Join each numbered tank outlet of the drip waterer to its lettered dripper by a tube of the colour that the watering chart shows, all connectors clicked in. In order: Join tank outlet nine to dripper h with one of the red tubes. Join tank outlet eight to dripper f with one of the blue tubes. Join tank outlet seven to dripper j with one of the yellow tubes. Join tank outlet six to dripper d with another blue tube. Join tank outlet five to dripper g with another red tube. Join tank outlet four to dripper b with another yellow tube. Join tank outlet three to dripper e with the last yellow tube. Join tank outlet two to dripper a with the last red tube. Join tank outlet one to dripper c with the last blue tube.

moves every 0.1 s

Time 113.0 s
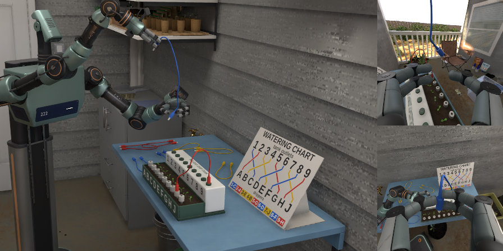C517 R473564697576562521527500404006t500487629i512509630m488511630e377587696 L487638723493514401400500508028t500523629i512478630m488478630e439672825

R497523499e500522500 L498522500e500523498
R497522500e499521500 L498522500e500523498
R497521500e498519501 L498520500e501523497
R497517500e495511502 L498516500e502522497
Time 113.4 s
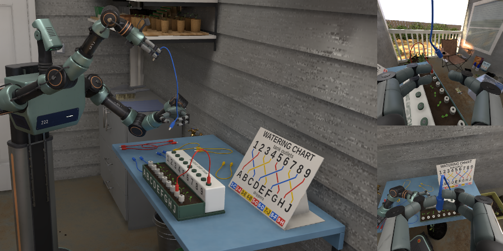C517 R473573697576562522527500404006t500487629i512509630m488511630e377596696 L487648723493514401400500508028t500523629i512478630m488478630e439682825

R497510500e495505502 L499510500e502515496
hold
R497500500 L498499500
hold
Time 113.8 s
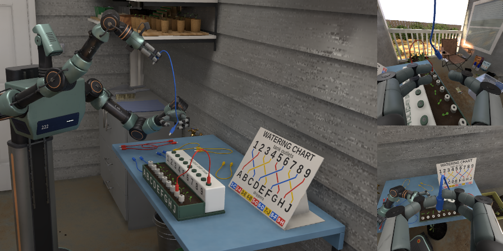C517 R473576697576562521527500404006t500487629i512509630m488511630e375598697 L487651723493514401400500508028t500523629i512478630m488478630e440685824

hold
hold
hold
hold
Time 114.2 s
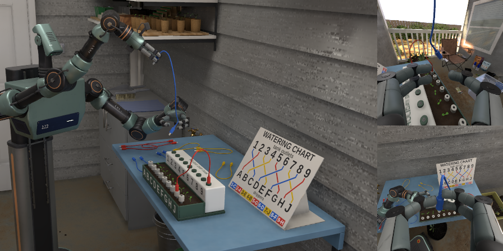C517 R473576697576562521527500404006t500487629i512509630m488511630e376598697 L487651723493514401400500508028t500523629i512478630m488478630e440685825

hold
L499498495499499505500
L500498490498499511500
L500497484497498518500
